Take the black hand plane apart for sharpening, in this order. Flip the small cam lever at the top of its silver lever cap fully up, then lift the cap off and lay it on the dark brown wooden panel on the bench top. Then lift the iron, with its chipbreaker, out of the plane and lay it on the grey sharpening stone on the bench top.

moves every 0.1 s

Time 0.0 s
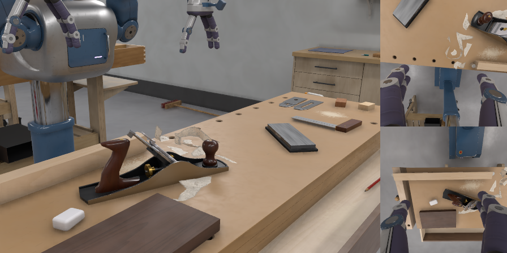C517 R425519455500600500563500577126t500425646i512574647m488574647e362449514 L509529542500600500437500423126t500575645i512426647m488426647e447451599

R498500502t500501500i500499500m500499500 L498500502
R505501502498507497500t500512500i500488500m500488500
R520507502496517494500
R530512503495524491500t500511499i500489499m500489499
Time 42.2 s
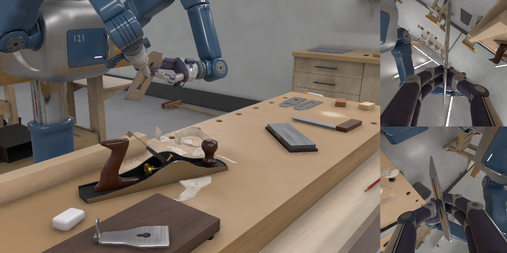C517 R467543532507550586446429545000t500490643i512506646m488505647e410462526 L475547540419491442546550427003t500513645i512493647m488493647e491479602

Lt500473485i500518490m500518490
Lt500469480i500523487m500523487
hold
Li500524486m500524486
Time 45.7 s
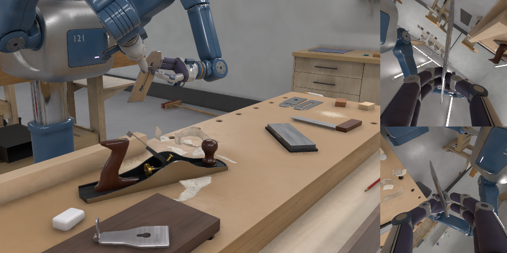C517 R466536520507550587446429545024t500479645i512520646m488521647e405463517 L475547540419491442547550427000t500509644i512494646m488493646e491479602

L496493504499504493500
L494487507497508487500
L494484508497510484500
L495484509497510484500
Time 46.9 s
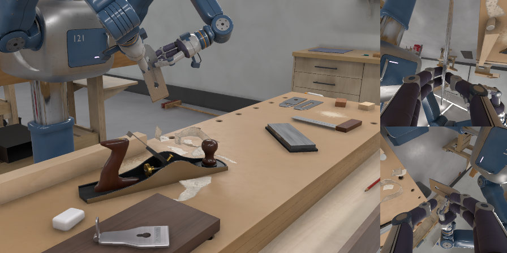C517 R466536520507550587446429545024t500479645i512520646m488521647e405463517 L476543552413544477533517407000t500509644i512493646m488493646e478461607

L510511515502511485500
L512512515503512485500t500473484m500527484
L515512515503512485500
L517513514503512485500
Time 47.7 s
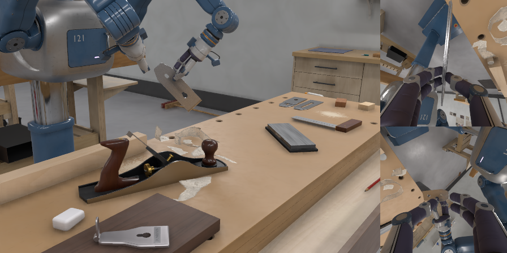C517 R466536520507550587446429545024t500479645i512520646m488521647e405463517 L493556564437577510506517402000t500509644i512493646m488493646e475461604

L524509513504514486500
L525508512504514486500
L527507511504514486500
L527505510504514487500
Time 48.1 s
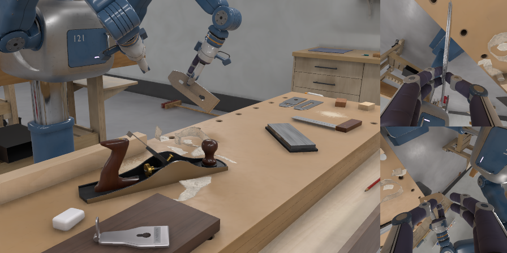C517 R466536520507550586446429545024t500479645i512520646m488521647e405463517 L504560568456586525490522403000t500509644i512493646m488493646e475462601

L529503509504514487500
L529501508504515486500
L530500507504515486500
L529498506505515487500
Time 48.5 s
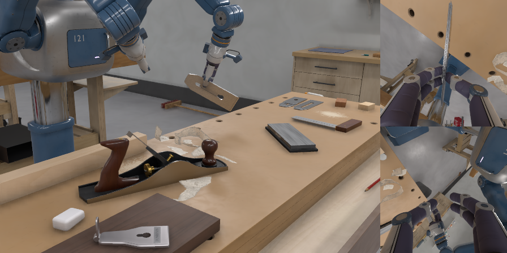C517 R466536520507550586446429545024t500479645i512520646m488521647e405463517 L518561571479591536475531408000t500509644i512493646m488493646e474464599

L530496504505515487500
L530494503505515487500
L531492501505515487500
L530490500505515488500
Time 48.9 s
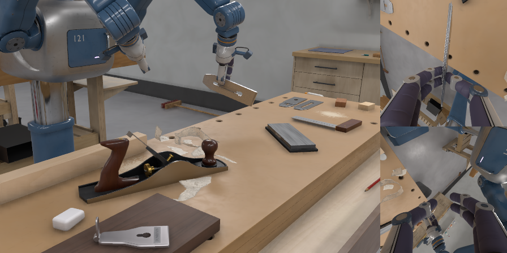C517 R466536520507550586446429545024t500479645i512520646m488521647e405463517 L532559571503590545463542417000t500509644i512493646m488493646e473465596

L530488498505515488500
L529488497505515488500
L529486495506515488500
L528485493506516488500
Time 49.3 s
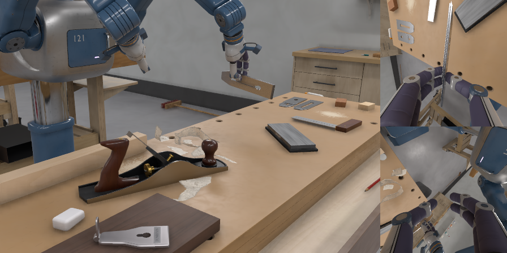C517 R466536520507550586446429545024t500479645i512520646m488521647e405463517 L546555569526584548454555430000t500509644i512493646m488493646e473467594

L527484492506516488500
L526484491507515489500
L525483489507515489500
L524484488507516489500
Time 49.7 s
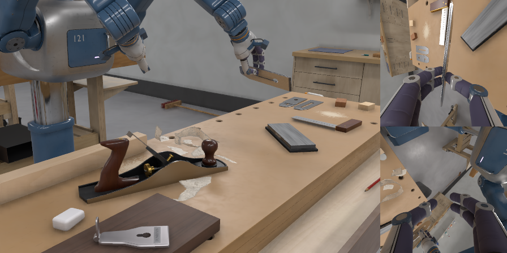C517 R466536520507550586446429545024t500479645i512520646m488521647e405463517 L558549564548574547450568446000t500509644i512493646m488493646e473469591

L522485486508516489500
L520486485509516490500
L519488483509516491500
L517491483509515492500
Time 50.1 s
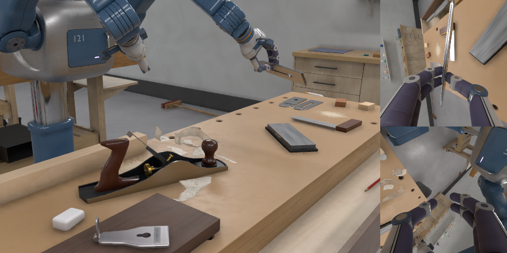C517 R466536520507550586446429545024t500479645i512520646m488521647e405463517 L568544557567561543449579467000t500509644i512494646m488493646e472472588

L516496481509516492500
L514500480510516493500
L511507480511515494500
L508514480511515495500
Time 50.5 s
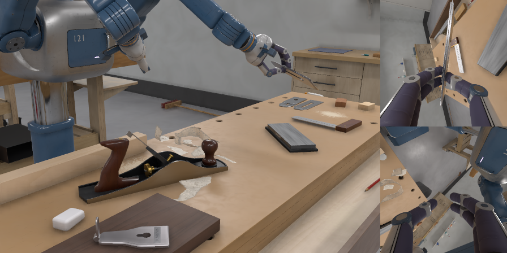C517 R466536520507550586446429545024t500479645i512520646m488521647e405463517 L575546548580548536452587490000t500509644i512494646m488493646e474479584

L505523480512516497500
L503528480512515498500
L500531481512515498500
L498530482511514499500
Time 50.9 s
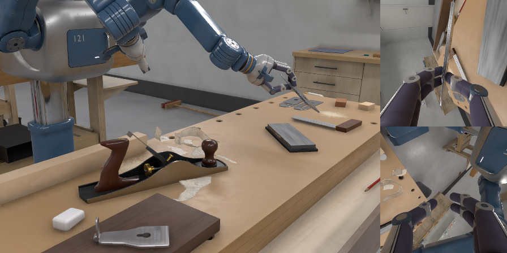C517 R466536520507550586446429545024t500479645i512520646m488521647e405463517 L577558539588541526454588516000t500509644i512494646m488493646e476489579

L497519489507510499500
L496506497
hold
Lm500527483
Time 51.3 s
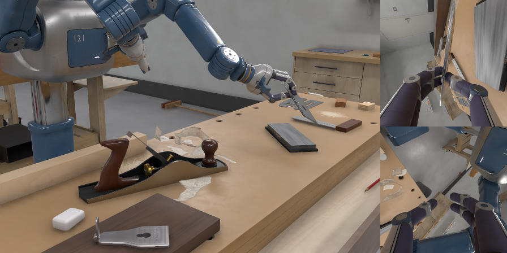C517 R466536520507550587446429545024t500479645i512520646m488521647e405463517 L577562536589539522456587522000t500509644i512494646m488493646e477493578

hold
hold
L495508502
L493518503
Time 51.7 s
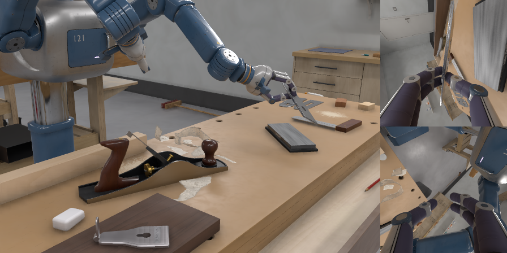C517 R466536520507550587446429545024t500479645i512520646m488521647e405463517 L577564536589540522456587522000t500509644i512494646m488493646e477493578

L492524504498500499500
L493521504497500499500
L494520507495502498500
L494518509492503498500
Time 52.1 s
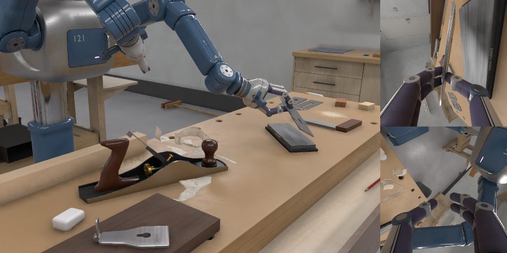C517 R466536520507550587446429545024t500479645i512520646m488521647e405463517 L576574538590539519457589518000t500509644i512494646m488493646e478498577

L495517511490504498500
L496516511490503497500
L496515511490503497500
L496515510489503498500
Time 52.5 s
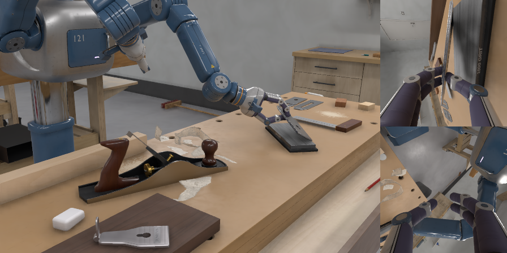C517 R466536520507550587446429545024t500479645i512520646m488521647e405463517 L575581541592539509461592507000t500509644i512494646m488493646e480498578

L497512509489503498500
L497512508491503498500
L498510507492503498500
L498508506493503499500
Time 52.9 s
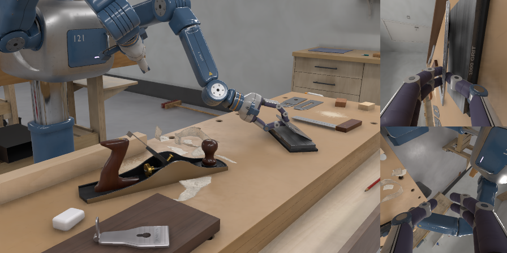C517 R466536520507550587446429545024t500479645i512520646m488521647e405463517 L576587543593537500463593497000t500509644i512493646m488494646e482499580

L497505505
hold
L497499502500500500500
hold
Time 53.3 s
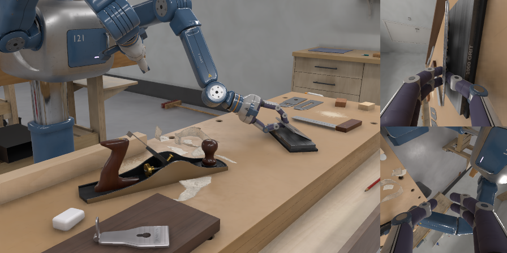C517 R466536520507550587446429545024t500479645i512520646m488521647e405463517 L575588543593537498463593495000t500509644i512493646m488494646e483499581

Lt500479489i500519490m500521488
Lt500493497i500507497m500507497
Lt500501500i500499500m500499500
Lt500503500i500497500m500497500
Lt500504500i500496500m500496500
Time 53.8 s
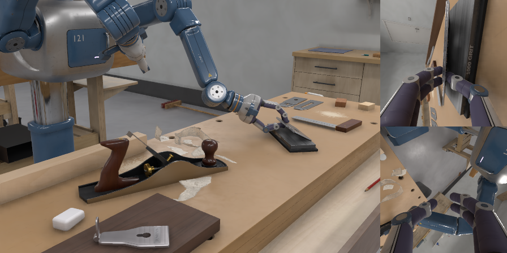C517 R466536520507550586446429545024t500479645i512520646m488521647e405463517 L575587543593537498463593495002t500511645i512491647m488491646e483499581

hold
L498500502t500504500
Lt500504500
Lt500504500
Lt500505501
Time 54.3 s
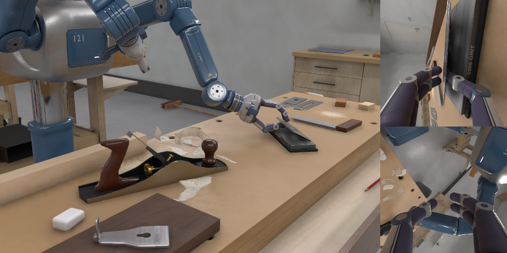C517 R466536520507550586446429545024t500479645i512520646m488521647e405463517 L576587543593537498463593495007t500513644i512488646m488489646e483499581

Lt500505501
L498500502
Lt500505501
L499499502
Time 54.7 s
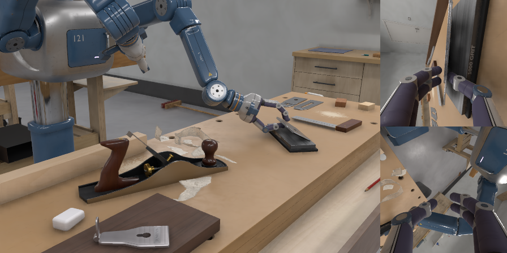C517 R466536520507550586446429545024t500479645i512520646m488521647e405463517 L576587543593537498463593495009t500514644i512488646m488489646e483498581

L499498502
L497495502
L494492502
L492492501
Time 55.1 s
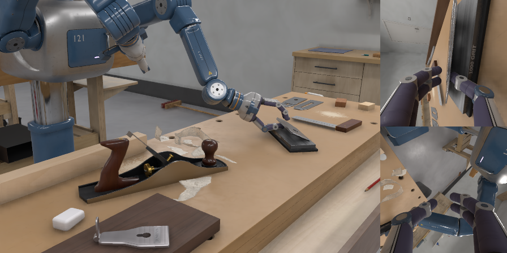C517 R466536520507550587446429545024t500479645i512520646m488521647e405463517 L575586544593538499462593495014t500520645i512488646m488489646e483497581

L492493501t500497500
L492494501
L493495501t500495499
L493499500t500494499
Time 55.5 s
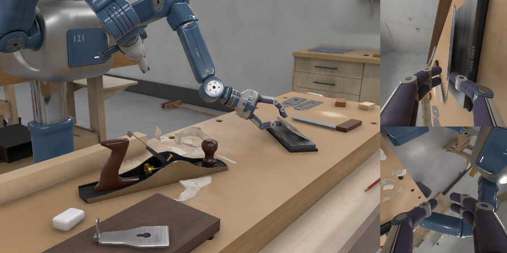C517 R466536520507550587446429545024t500479645i512520646m488521647e405463517 L573584543593537498463593495013t500519646i512488646m488489646e481495580

L491502500t500494498
L491506501t500494498
L491508501t500495498
L491508501
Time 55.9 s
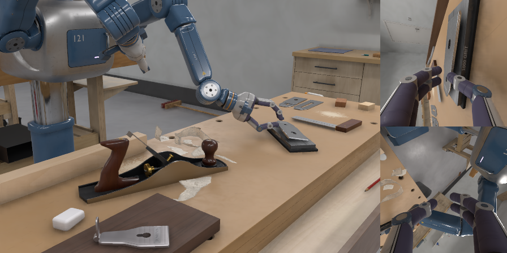C517 R466536520507550587446429545024t500479645i512520646m488521647e405463517 L570586543593537499463593495008t500514644i512488646m488489646e480496579

L490506500t500499500i500497500m500498500
L487502500t500502501m500497500
L483495500t500503501
L484482499t500503501m500498500
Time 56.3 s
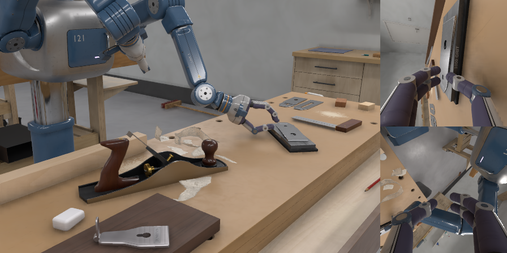C517 R466536520507550587446429545024t500479645i512520646m488521647e405463517 L566587542593537499463593495010t500514644i512486646m488487646e477496577

L487470499t500502501i500499500
L489465500
L491466500
L493478500
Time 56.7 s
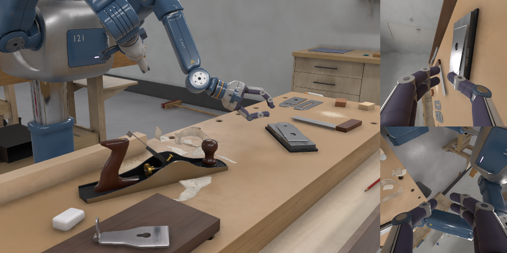C517 R466536520507550587446429545024t500479645i512520646m488521647e405463517 L562575542593537498463593495013t500516645i512485647m488486646e469486577

hold
L498499501
hold
hold
